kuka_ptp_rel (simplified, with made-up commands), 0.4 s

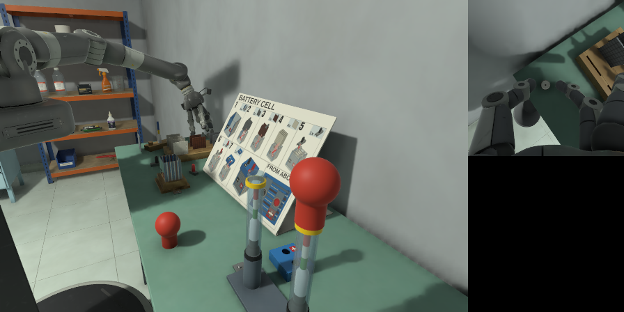R joints -37 84 -64 56 21 68 137, 810 21 60, 16 -47 -86, -92 -39 4, 38, tips 0 -31 176, 30 125 157, 0 29 178, -30 125 157. Torso joints 781. Base. Camera -170 -787 400, 77 52 -37, 56 -83 1

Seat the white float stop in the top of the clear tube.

PTP_REL {A1 0.45, A2 2.19, A3 0.61, A4 -1.17, A5 0.93, A6 -1.37, A7 1.61}
GRIP(37.8)
